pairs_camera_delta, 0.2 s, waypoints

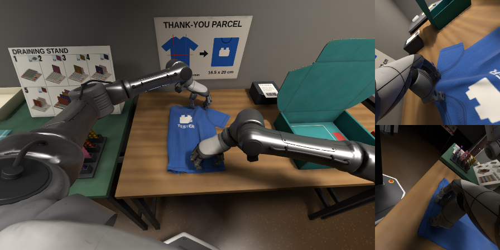R 74 151 602, 0 67 74, -100 4 -4, 41, tips 14 21 134, 25 78 135, 6 79 135, -11 79 131. L 62 -93 821, 1 67 75, -100 5 -4, 42, tips 14 -21 134, 25 -79 136, 7 -79 135, -12 -79 131. Base. Head 22 48. Camera 1367, 0 -67 -75

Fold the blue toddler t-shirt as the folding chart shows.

R: position x=+0 y=+2 z=+2 rotation rx=+0.2 ry=+0.2 rz=-0.2 grip=-41 thumb thumb_x=+4 thumb_y=+37 thumb_z=-12 index index_x=-2 index_y=-21 index_z=-5 middle middle_x=+0 middle_y=-12 middle_z=-3 ring ring_x=+0 ring_y=-7 ring_z=+0 | L: position x=-1 y=+2 z=+2 rotation rx=-0.1 ry=-0.1 rz=+0.1 grip=-42 thumb thumb_x=+4 thumb_y=-35 thumb_z=-10 index index_x=-2 index_y=+21 index_z=-5 middle middle_x=-1 middle_y=+11 middle_z=-3 ring ring_x=+0 ring_y=+7 ring_z=+0 | base forward=+0 left=+0 turn_left=+0.0
